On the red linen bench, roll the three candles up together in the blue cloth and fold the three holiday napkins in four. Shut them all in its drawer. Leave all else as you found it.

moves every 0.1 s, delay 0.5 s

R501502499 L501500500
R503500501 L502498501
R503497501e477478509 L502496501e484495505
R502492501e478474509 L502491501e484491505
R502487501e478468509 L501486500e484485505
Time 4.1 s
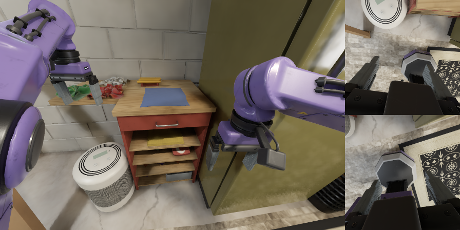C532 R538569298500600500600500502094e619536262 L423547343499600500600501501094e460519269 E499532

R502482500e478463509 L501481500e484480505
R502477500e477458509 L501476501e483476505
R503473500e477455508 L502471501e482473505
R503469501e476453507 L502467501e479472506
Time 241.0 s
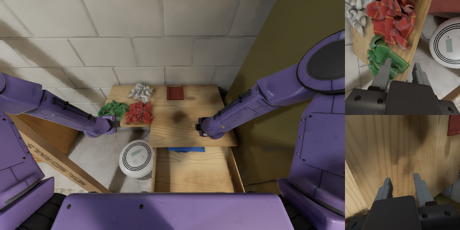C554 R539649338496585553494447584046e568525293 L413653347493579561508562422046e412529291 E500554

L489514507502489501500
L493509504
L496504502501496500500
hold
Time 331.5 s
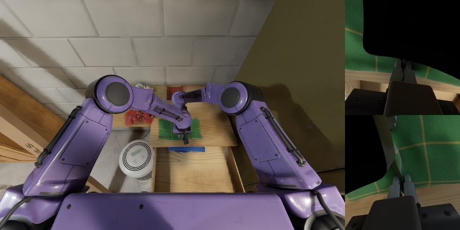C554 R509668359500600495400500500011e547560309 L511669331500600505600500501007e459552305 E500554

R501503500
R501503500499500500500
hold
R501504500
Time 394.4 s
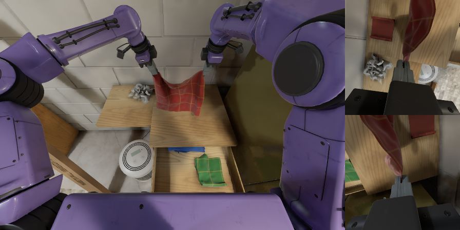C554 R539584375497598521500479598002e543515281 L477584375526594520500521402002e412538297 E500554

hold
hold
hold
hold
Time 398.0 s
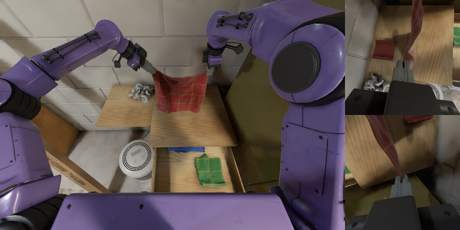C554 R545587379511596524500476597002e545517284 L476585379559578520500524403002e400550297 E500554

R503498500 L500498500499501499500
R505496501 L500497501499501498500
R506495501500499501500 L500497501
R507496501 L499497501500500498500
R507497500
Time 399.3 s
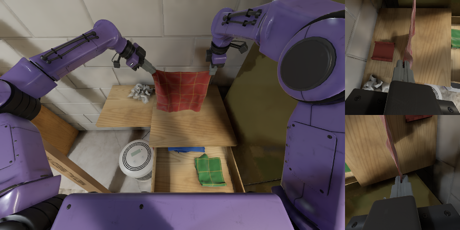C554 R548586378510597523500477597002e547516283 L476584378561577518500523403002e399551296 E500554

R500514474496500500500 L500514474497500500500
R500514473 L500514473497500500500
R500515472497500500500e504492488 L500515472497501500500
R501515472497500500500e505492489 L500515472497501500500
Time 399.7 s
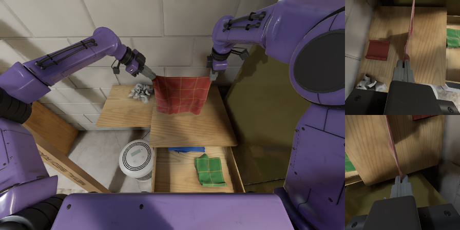C554 R548590371510597521500478598002e547513279 L476588371561577517500521402002e395551293 E500554

R501515474496500500500e504494490 L500515473497501500500
R501516475e501495491 L501515474497500500500
R500516476497500500500 L500516476496500500500
R500516476497500500500 L500516476
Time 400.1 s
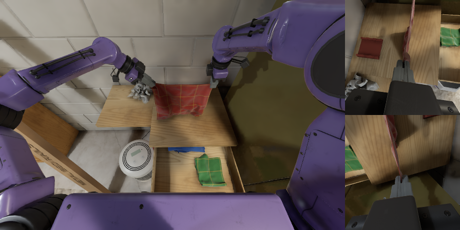C554 R548595362510598518500482598002e546511274 L475593362561578514501518402002e389553289 E500554

R500516476497500500500 L500516476497500500500
R500516476497500500500 L500516476497500500500
R500516476497500500500 L500516477
R501516477497500500500 L500516477497501500500
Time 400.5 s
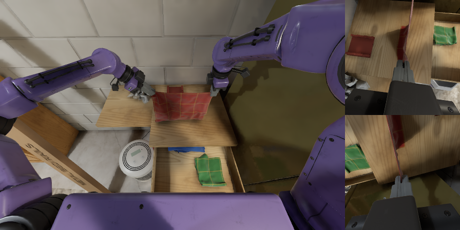C554 R548601352510598514500486599002e547508270 L476599352562578511500514401002e384555285 E500554

R501516477497500500500 L500516477497501500500
R500517477497500500500 L500517477
R500517476497500500500 L500516477497500500500
R500516476 L500516476497500501500
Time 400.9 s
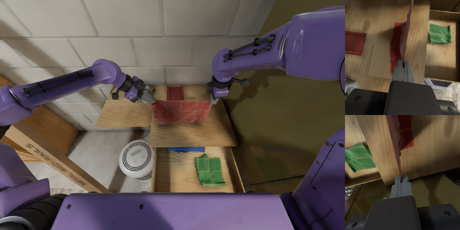C554 R548606345510599511500489599002e547507268 L475604345562578509500511401002e382556282 E500554

R501516476498500500500 L500516475
R501516475498500500500 L500516475498500500500e493509491
R501517473497500500500 L500517473497500500500e491509489
R500518472497500500500 L500518471e492509489
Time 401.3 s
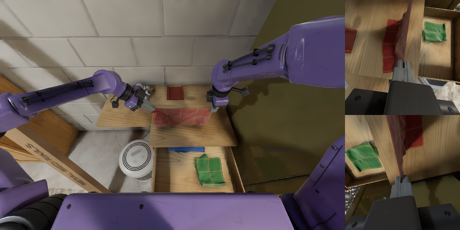C554 R548612336510599508500492600002e547506266 L475610336562578506500508400002e378558278 E500554

R500519469497500500500e504498497 L500519469497500500500e491509488
R500519467e505497497 L500519467
R500519466498500500500e503498496 L500520466497501500500
R501519466498500500500 L500519466
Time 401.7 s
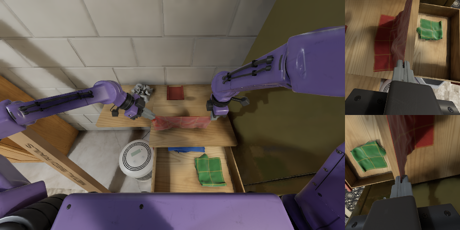C554 R549618328510599505500495600002e546505264 L475615328561579504500505400002e376560275 E500554

R501518469497500500500 L500518469498500500500
R501516473 L500516473498500500500
R500513479 L500513479
R500510486499500500500 L500509486
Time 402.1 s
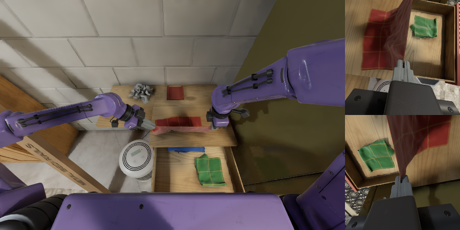C554 R548624319510599503500497600002e547505263 L475621319562579502500503400002e373563272 E500554

R500506498 L500506498
R500503511 L500503511
R500502525 L501502525
R501501534 L501501534
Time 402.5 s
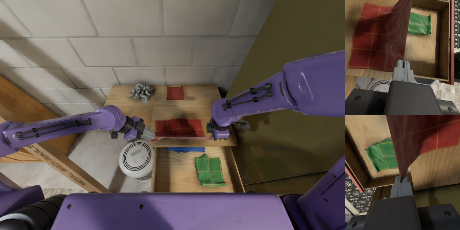C554 R549630308510600500500500600002e547505262 L475628308562579500500500400002e371566267 E500554

R500501535 L501501535
R501501530 L500501530
R500500519 L500500519
hold
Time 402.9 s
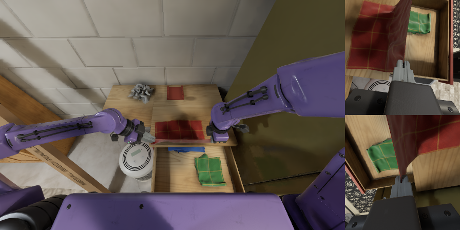C554 R548632309510600500500500600002e547505264 L475629308561579500500500400002e371566268 E500554

hold
hold
hold
hold
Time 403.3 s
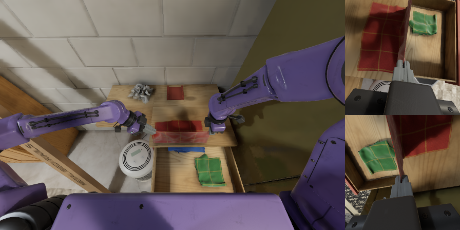C554 R548632319510600499500501600002e547508270 L475630319561579499500499400002e374564273 E500554

hold
hold
hold
hold
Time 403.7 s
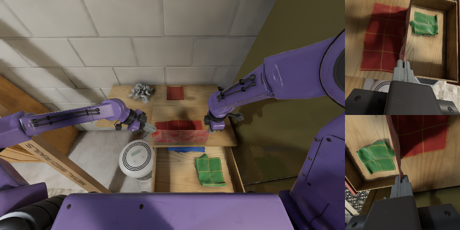C554 R548632321510600500500500600002e547509272 L475630320561579500500500400002e375564275 E500554

R500503505499500500500 L500503505499498501500
R500507510498500500500 L500506510498496502500
R500510517497500499500 L500510516497495504500
R500512521496500499500 L500513520497494505500e509500515
R500514525496500499500 L500515523497492505500
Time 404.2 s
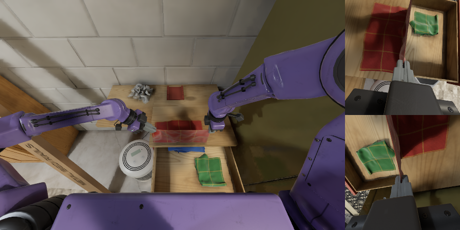C554 R548632321510600500500500600002e547509272 L475630320561579500500500400002e375564275 E500554

R499515526495500500500 L500516524496491505500
R499516527495500500500 L500516525496491506500
R499517527495500500500 L499517525495491506500
R500517526495500500500e500526525 L499517525495490507500
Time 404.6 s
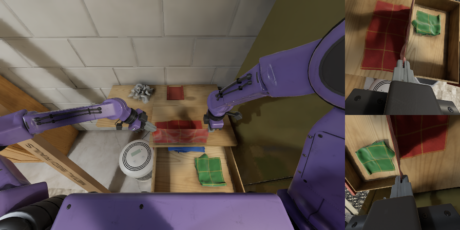C554 R548634324510599497500503600002e547512278 L475632324559581500504497400002e377564279 E500554

R500517524495500500500e500527523 L499517523495490507500
R499516522495500501500e501526521 L499517521495490507500
R499516519496500501500e503525520 L499517520494490507500
R499517518496500502500 L499518519493490507500
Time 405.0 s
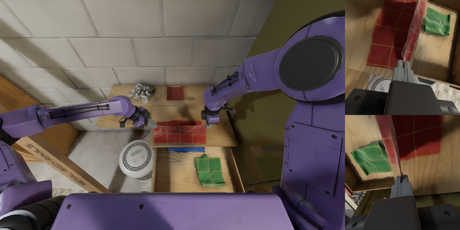C554 R548639332511599492500508600002e547518285 L475637331555584502513494401002e381564283 E500554

R500518518496500502500 L500518518492489507500
R500518518495500502500 L500518518491489508500
R500518517495501502500 L499519517491488508500
R499518515496501503500 L499519516490489508500
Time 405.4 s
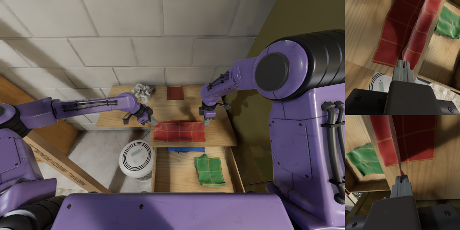C554 R548645341511598485500515599002e548529295 L475643340547588502526488404002e389563291 E500554

R499518514496501503500 L498519515490489508500
R499518513496500503500 L499518514490490507500
R499518512496500503500 L499518512490490507500
R499518511496501502500 L499519511490491506500
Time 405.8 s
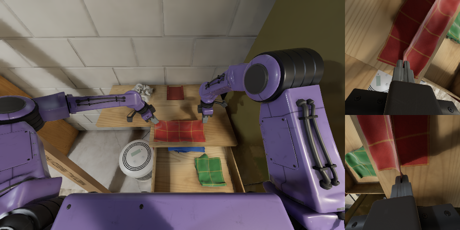C554 R548651347508598479499521598002e550538301 L475649346539592498539482410002e397563298 E500554

R499518510496501502500 L499519510490491506500
R499517509496501502500 L499519510490492505500
R499517508496501502500 L499519509489492505500
R499515507496501502500 L499516507490493504500
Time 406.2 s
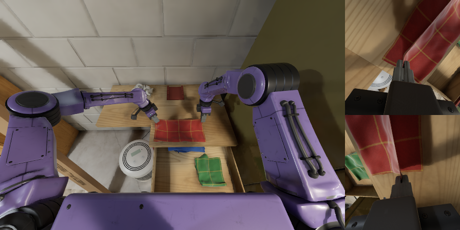C554 R547657352505596474500526597002e553548306 L474656351531595491551476418002e406565303 E500554

R500512505497500502500 L499513505492494503500
R500507503498500501500 L499508503
R500503501
R500501500
